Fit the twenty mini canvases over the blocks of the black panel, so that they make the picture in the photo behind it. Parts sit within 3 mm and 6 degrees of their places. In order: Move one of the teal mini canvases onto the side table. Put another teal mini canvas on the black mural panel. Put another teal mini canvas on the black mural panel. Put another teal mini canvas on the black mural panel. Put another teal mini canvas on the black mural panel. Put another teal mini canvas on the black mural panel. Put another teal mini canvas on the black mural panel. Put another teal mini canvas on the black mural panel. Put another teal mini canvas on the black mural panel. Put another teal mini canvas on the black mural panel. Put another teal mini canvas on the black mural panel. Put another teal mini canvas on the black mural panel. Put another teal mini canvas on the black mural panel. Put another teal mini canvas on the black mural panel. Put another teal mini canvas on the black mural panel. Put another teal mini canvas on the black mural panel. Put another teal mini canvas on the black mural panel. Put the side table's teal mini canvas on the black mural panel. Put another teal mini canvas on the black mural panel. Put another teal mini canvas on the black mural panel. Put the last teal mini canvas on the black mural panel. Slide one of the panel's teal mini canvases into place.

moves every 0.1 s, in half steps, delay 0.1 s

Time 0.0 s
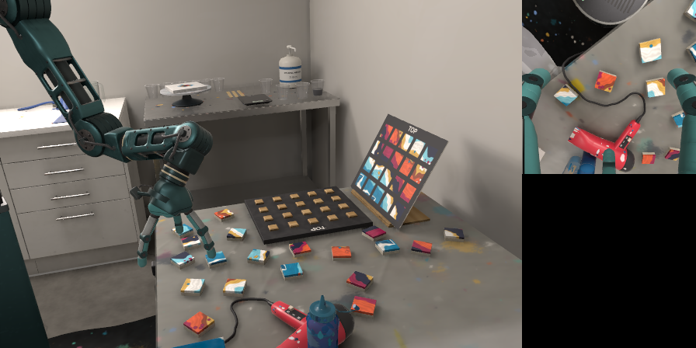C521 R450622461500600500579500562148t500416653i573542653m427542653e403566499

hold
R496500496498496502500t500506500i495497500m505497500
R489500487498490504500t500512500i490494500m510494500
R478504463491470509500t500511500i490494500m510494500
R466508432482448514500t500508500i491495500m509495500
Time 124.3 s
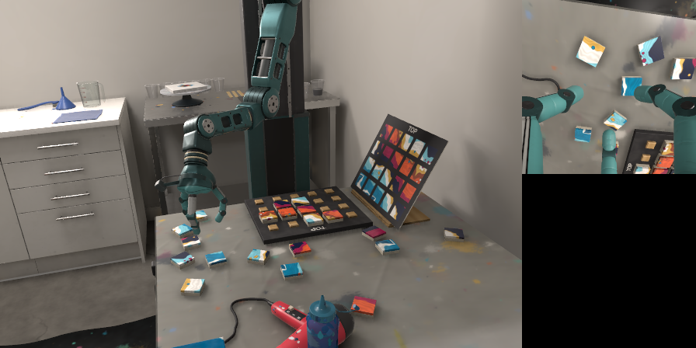C521 R455629504500600500521500598070t500456652i537522652m462522652e499569576

R465478439500528502500
R480488466498516502500
hold
R498496498500502500500
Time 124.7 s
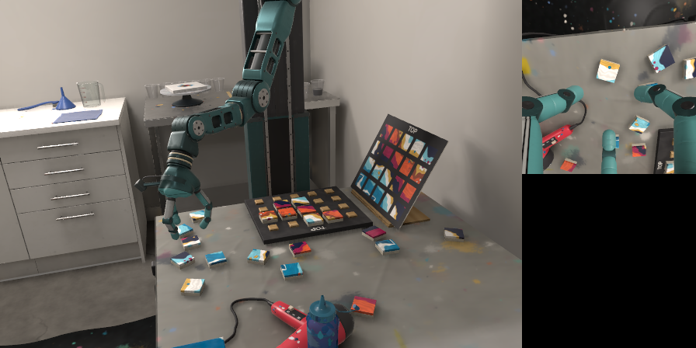C521 R448625492500600500538500593070t500456652i537522652m462522652e492561563

hold
R500500500
hold
R500508500e502510502
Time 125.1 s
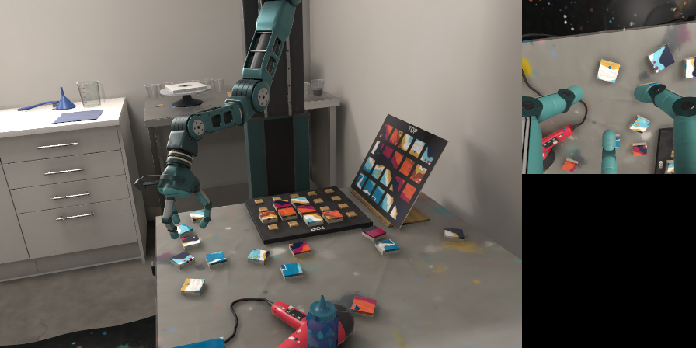C521 R448625492500600500538500592070t500456652i537522652m462522652e492561562

R500520500e502522502
R500536502e502538502
R500548500e500544500
R500558500e500546500
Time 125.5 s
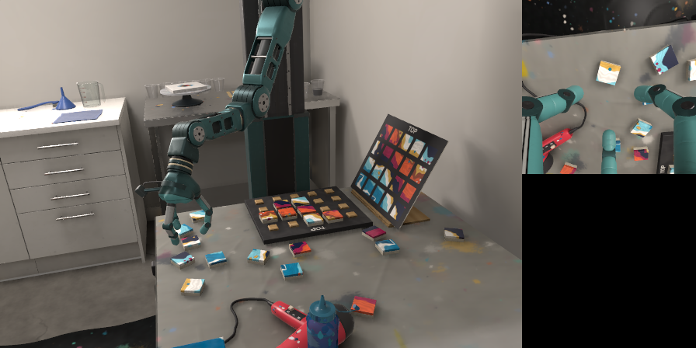C521 R448630492500600500538500592070t500456652i537522652m462522652e492565563

R500554498e500544500
R500546500e502544500
R500544500e502544500
R500542500e502546502
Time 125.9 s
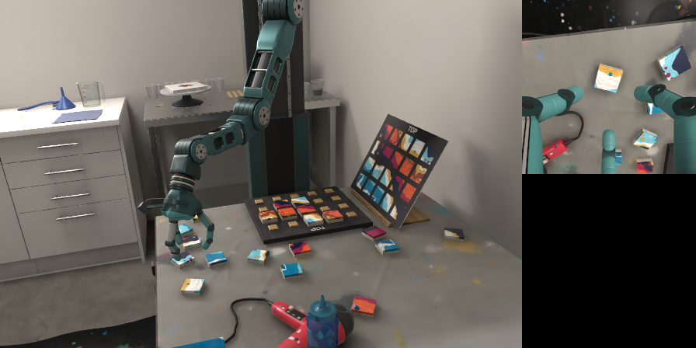C521 R448641492500600500538500592070t500456652i537522652m462522652e492574562

R500546500e502546500
R500544500e502546502
R500546500e502546502
R500540500e502546502
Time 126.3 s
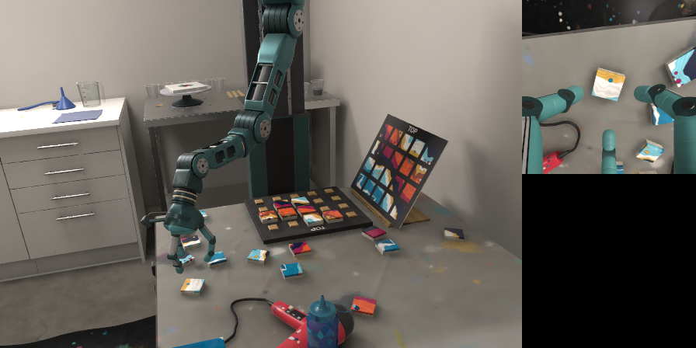C521 R448650492500600500538500592070t500456652i537522652m462522652e492583562

R500532500e502546502
R500518500e502532502
Re502512502
hold
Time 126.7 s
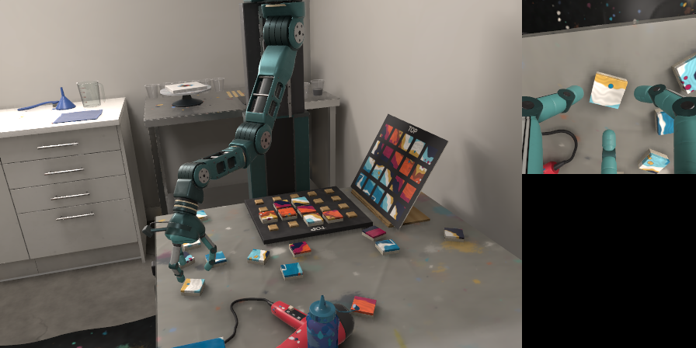C521 R448656492500600500538500592070t500456652i537522652m462522652e492592563

hold
hold
hold
R497524504
R497546508
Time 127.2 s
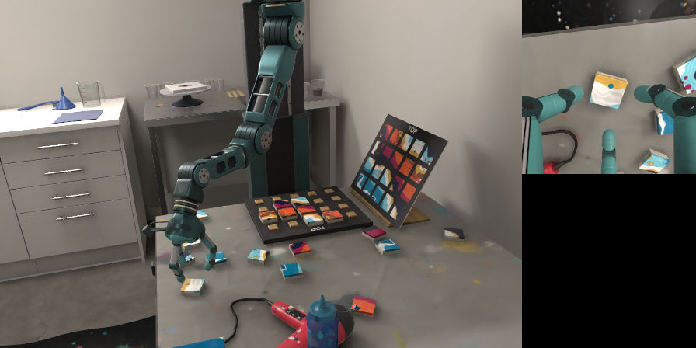C521 R448656492500600500538500592070t500456652i537522652m462522652e492592563

R497556508
R498550502
R500538500
R500524500
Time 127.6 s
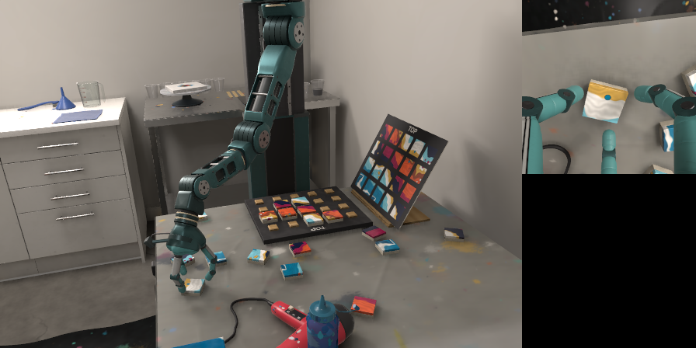C521 R447666493500600500538499592070t500456652i537522652m462522652e490591561

R500512500
hold
hold
R500498500t500503500i498499500m502499500
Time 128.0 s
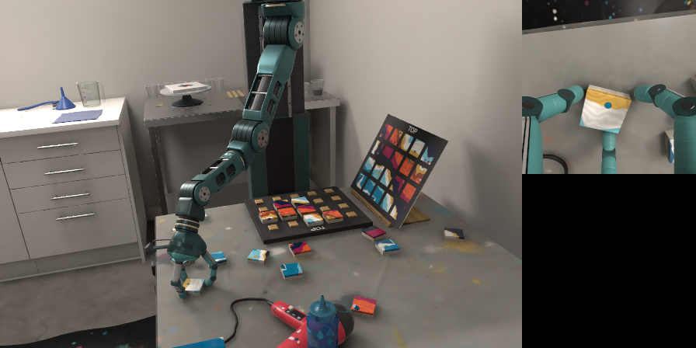C521 R447669493500600500538500592070t500456652i537522652m462522652e490590560

Rt500505500i496498500m504498500
Rt500505500
Rt500505500i496498500m504498500
Rt500504500i496498500m504498500
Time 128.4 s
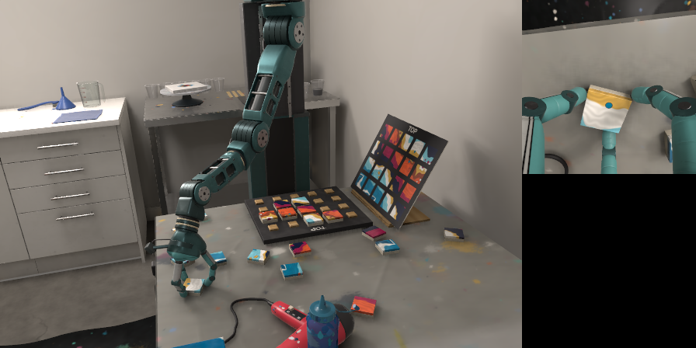C521 R447669493500600500538500592062t500461653i534520652m465520652e490590560

R500498500t500501500i499499500m501499500
R500486500t500504499i495497499m505497499
R500472500t500507498i492495498m508495498
R500454500
R500442500t500507499i491495498m509495498
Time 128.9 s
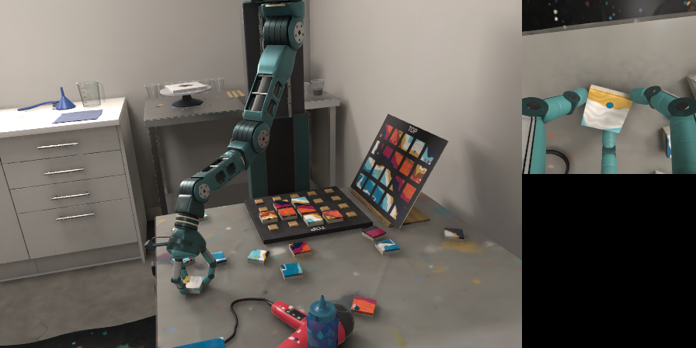C521 R447666493500600500538500592058t500463652i533519652m467519652e490591561

R500442500
R502456500
R500474500t500506498
R500490500
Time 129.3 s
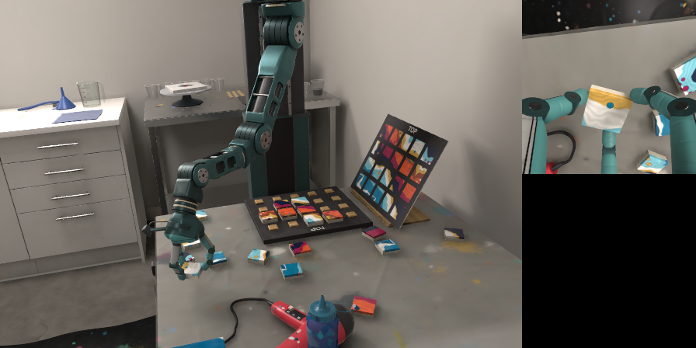C521 R447655493500600500538500592058t500464653i533519652m467519652e492593563

hold
hold
B497500500
B487500500
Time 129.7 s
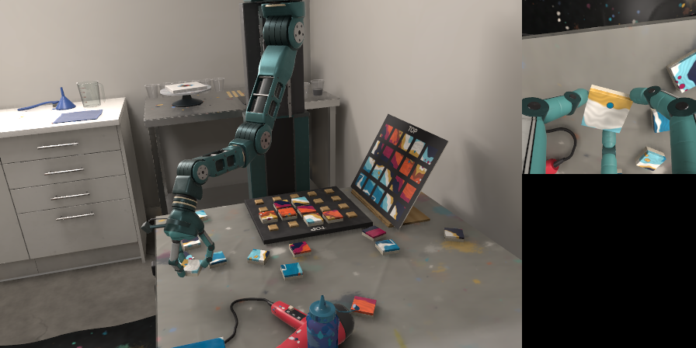C521 R447654493500600500538500592058t500464652i533519652m467519652e492593563

B473500500
B459500500
B449500499
B440500499
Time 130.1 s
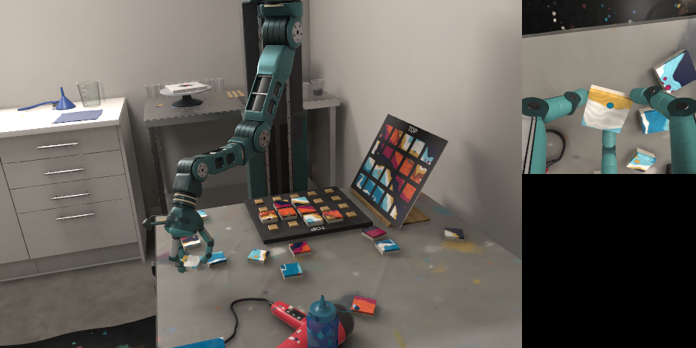C521 R445655502500600501538499592058t500464652i533519652m467519652e490592573

B436500499
B435500499
B438500499
B444500499
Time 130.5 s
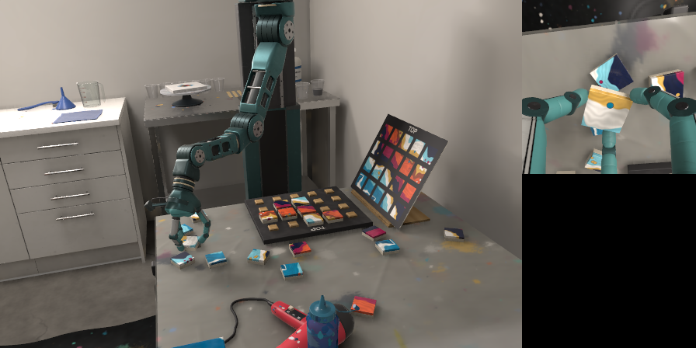C521 R440654528500600500538500592058t500464652i533519652m467519652e485593598

B453500500
B465500500
B479500500
hold
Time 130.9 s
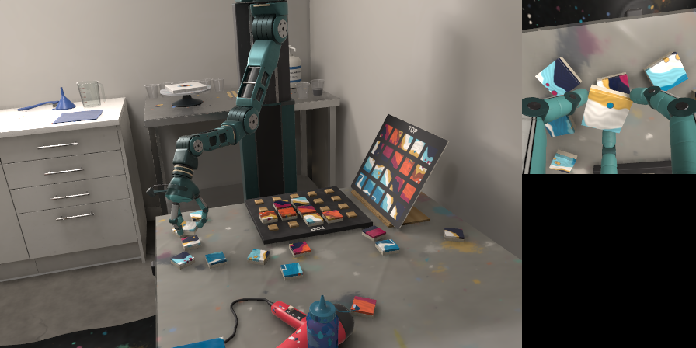C521 R436654548500600500539500592058t500464652i533519652m467519652e481593618

hold
hold
hold
hold
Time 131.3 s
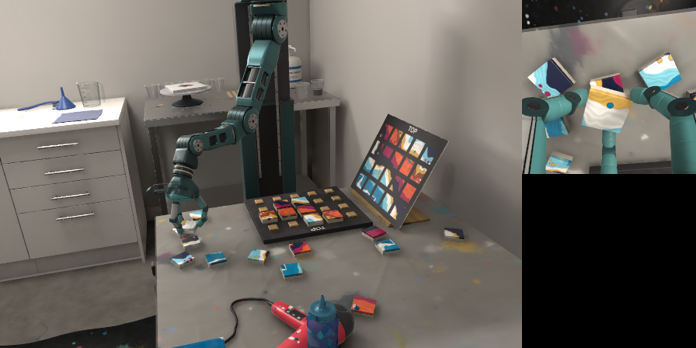C521 R436654549500600500539500592058t500464652i533519652m467519652e481593620

Ri490495498m509496498
Ri490495498m509496498
Ri490495498m509496498
Ri491496498m510496498
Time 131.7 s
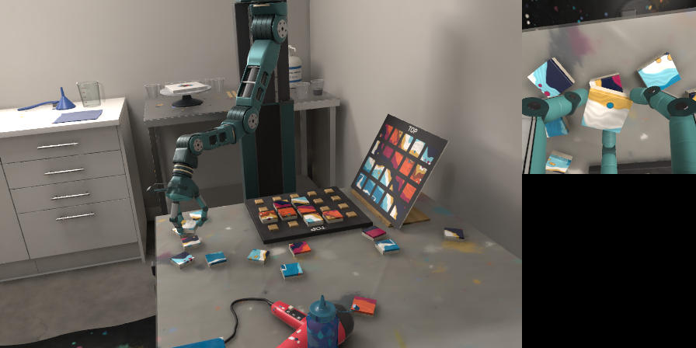C521 R436654550500600500539500592058t500464652i533519652m467519652e481593620

Ri491496497m510496497
Ri490496497m510496498
R507498497500494500500m509496498
R514500488500486500500i490496498m509496498
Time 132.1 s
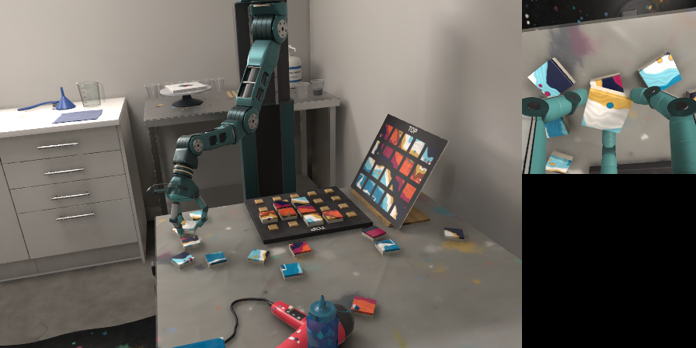C521 R436654550500600500539500592058t500464652i533519652m467519652e481593620

R540500473500464500500i491496498m510496498
R568500459500440500500i491496498m510496498
R593500458500420500500i490496498m510496498
R606498462500410500500i490496498m510496498
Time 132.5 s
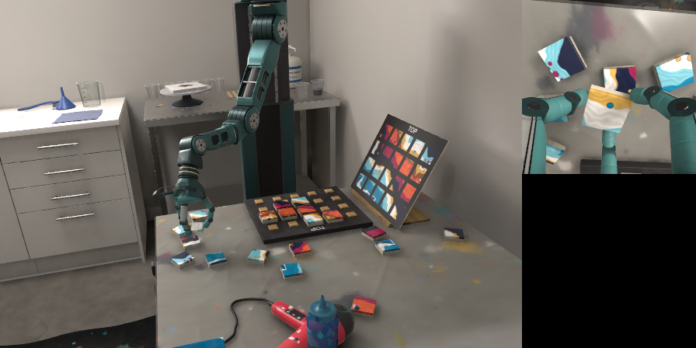C521 R444654545500600500515500599058t500464652i533519652m467519652e482592617

R612498474500406498500i490496497m510497497
R613498484500404498500i490496497m510497497
R610500498498404498500i490496497m510497497
R606500509498404498500i491496498m510497498
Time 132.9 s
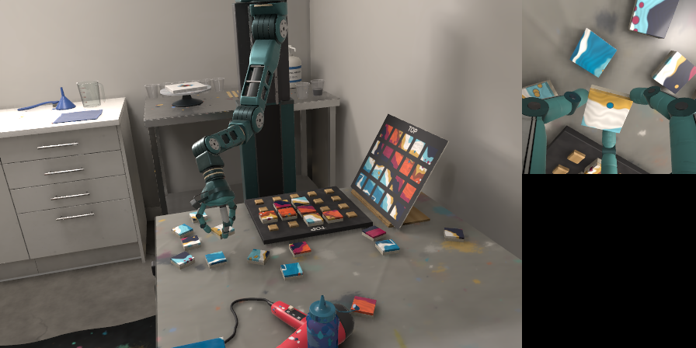C521 R466654539499600501451499587058t500464652i532519652m467519652e487591613

R602500520500404498500i491496498m510497498
R595498527500406500500i490496498m510497498
R587496538498406502500i490496498m510497498
R581494547493406505500i490496498m510497498
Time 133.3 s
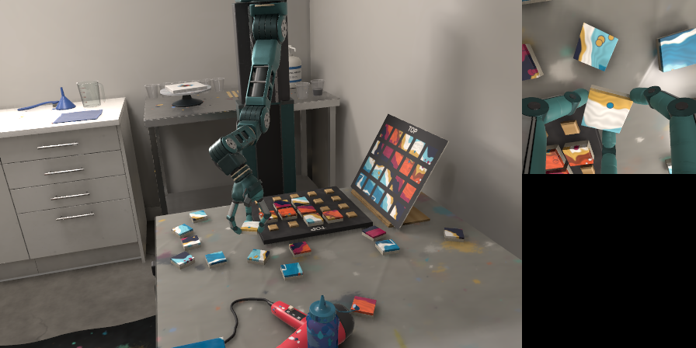C521 R487654542499600499407499537058t500464652i533519652m467519652e493591611

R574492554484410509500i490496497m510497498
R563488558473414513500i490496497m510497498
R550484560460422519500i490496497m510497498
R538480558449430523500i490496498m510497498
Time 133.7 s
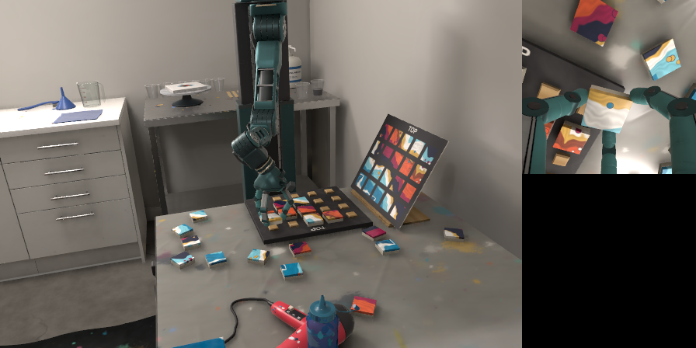C521 R503652552496599486404493474058t500464652i532519652m467519652e501598620

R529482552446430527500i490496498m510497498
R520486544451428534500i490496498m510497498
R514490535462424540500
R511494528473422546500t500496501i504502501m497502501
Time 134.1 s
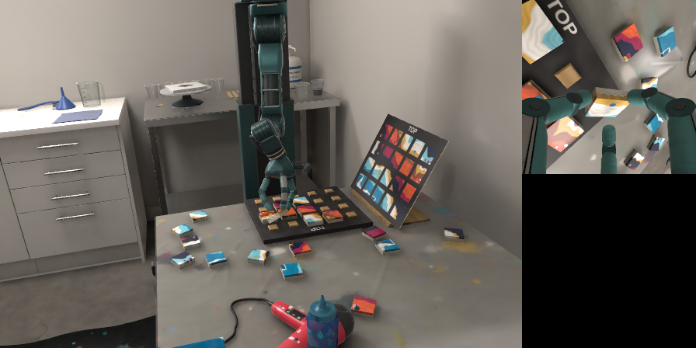C521 R509648562495586449432460439046t500469651i527515651m473516651e507606644

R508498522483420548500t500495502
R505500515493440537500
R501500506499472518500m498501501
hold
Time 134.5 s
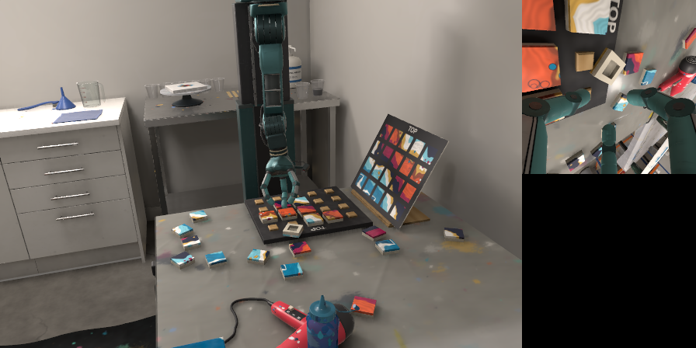C521 R511647566500577436485437424052t500465652i530517652m470517652e509607654

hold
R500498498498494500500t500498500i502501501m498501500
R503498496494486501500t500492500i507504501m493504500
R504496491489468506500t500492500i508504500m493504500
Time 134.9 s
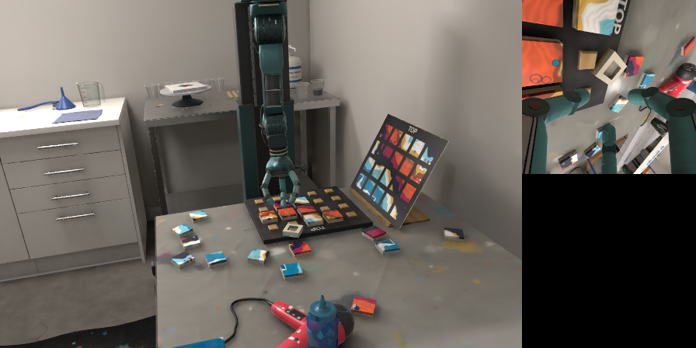C521 R511647566501577436490436423054t500464653i531518652m469518653e509607654

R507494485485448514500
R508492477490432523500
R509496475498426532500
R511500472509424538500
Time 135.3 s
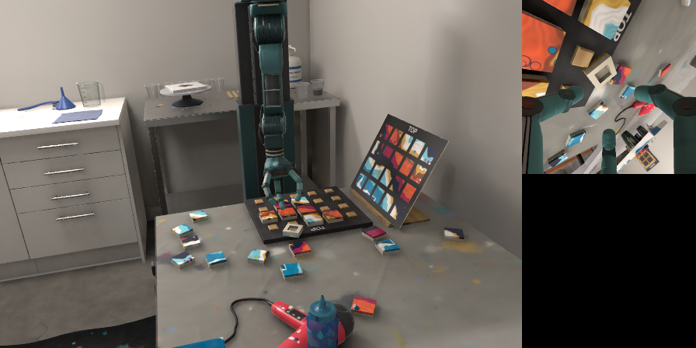C521 R513646563517572433521431431070t500456653i538522652m463522653e508607654

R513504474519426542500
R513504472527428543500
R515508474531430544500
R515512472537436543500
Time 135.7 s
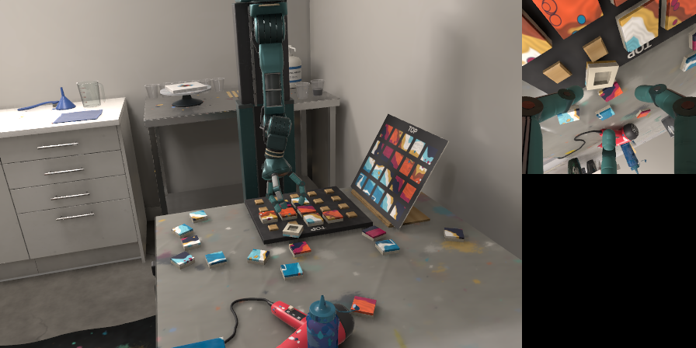C521 R515647558525585454571451449071t500456653i538522652m462522653e510605640

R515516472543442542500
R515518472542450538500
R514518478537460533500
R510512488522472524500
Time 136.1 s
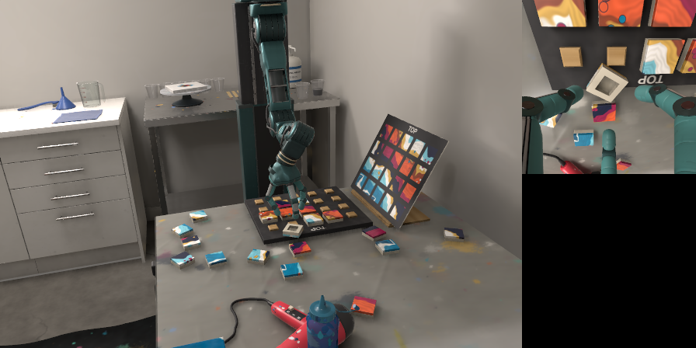C521 R518650553510599489596487477071t500456653i538522652m462522653e516598620

R505504493508482514500
R502502498501490504500
hold
hold
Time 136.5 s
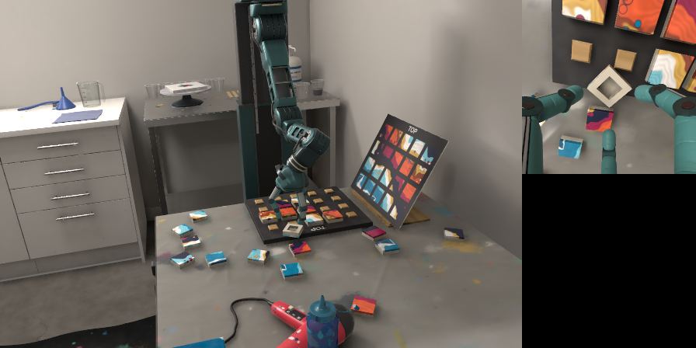C521 R519652552499600500600501491071t500456653i538522652m462522653e520594614

hold
R500522500
R500544502
R500554502500500498500
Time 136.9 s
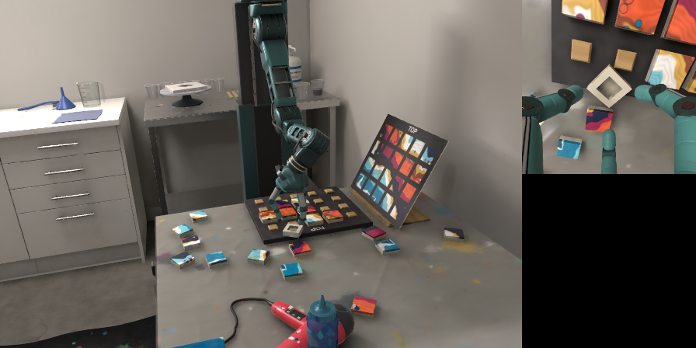C521 R519653552500600500600500491071t500456653i538522652m462522653e520594614

R500548500
R500536500
R500524500
R500512500
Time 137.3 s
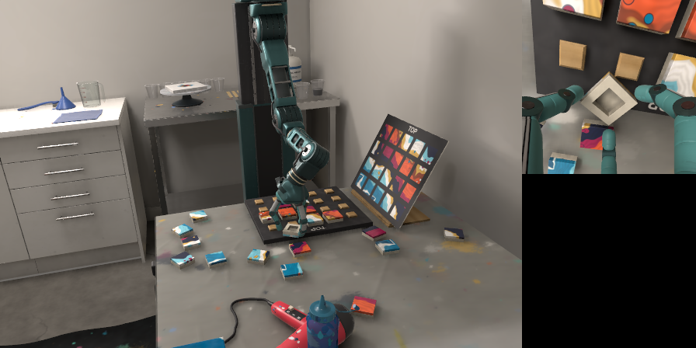C521 R519663552500600500600500491071t500456653i538522652m462522653e520593613

hold
hold
R500498500t500503500i498499500m503499500
Rt500505500i496498500m504497500
R500498500t500505500
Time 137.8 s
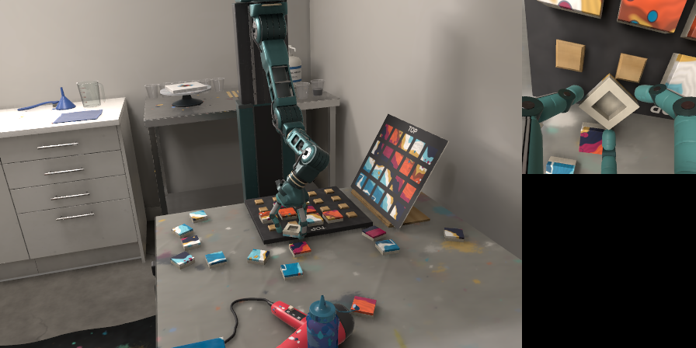C521 R519664552500600500600500491070t500457653i538522652m463521653e520593613

Rt500506500i496498500m505497500
Ri496498500
Rt500501500i499499500m501500500
Rt500504499i495497499m505497499
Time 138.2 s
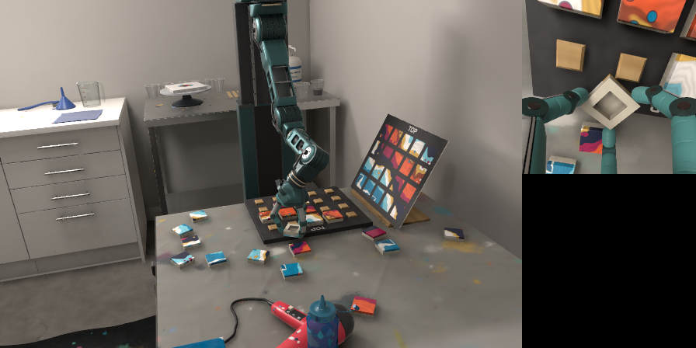C521 R519664552500600500600500491060t500463653i534520653m467519653e520593613

Rt500507498i491495498m509495497
Rm509495497
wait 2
R500492500e500492500
R500480500e500480500
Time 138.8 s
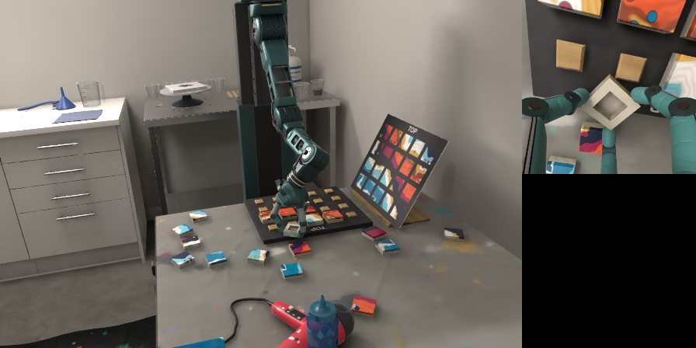C521 R519664552500600500600500491058t500464652i534519652m468518652e520593613

R500464500e500466500
R500452500e500460502
R500444500e500458502
R500450502e500458502
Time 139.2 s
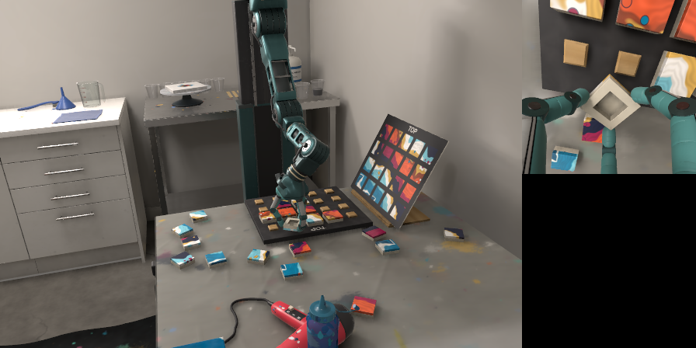C521 R519657552500600500600500491058t500464652i534519652m468518652e520587613

R500458502e500456500
R500458500e500456500
R500456498e500456500
R500458500e500456500
